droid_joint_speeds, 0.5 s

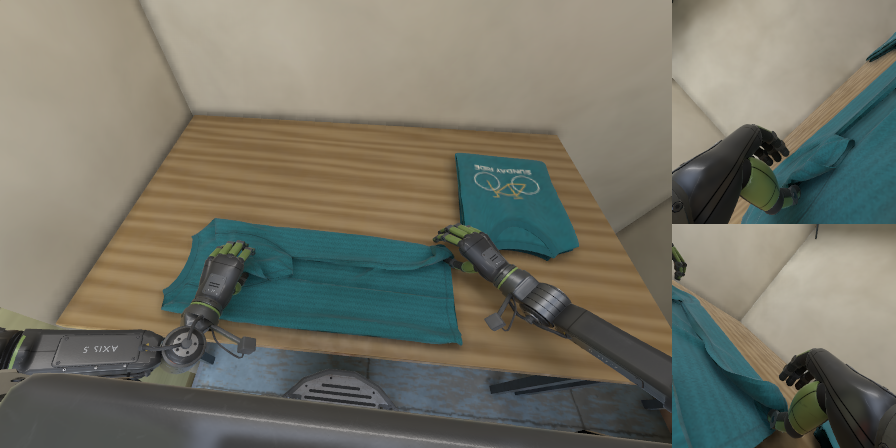R joints 11 60 -49 96 -155 -19 -155, 461 -222 41, 52 43 -74, 56 48 67, 43, tips 15 18 124, 21 76 125, 4 76 126, -13 76 121, -28 78 109. L joints 21 67 -88 121 -65 -66 115, 372 245 46, 67 0 -74, -73 15 -66, 43, tips 15 -18 124, 21 -76 125, 4 -76 125, -13 -76 122, -27 -78 109. Torso joints 471. Base. Head 6 54. Camera 94 7 629, 58 6 -81, 10 -100 0

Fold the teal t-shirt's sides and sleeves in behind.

[-0.07, 0.07, 0.05, 0.07, 0.03, 0.00, -0.01, 0.56, -0.001, 0.003, -0.001, 0.000, 0.000, 0.000, 0.000, 0.000, 0.000, 0.000, 0.000, 0.000, 0.000, 0.000, 0.000, -0.04, 0.07, -0.01, 0.12, 0.02, -0.03, -0.04, 0.55, 0.000, 0.000, 0.000, 0.000, 0.000, 0.000, 0.000, 0.000, 0.000, 0.000, 0.000, 0.000, 0.000, 0.000, 0.000, 0.000, 0.000, 0.000, 0.000, 0.00, 0.00]
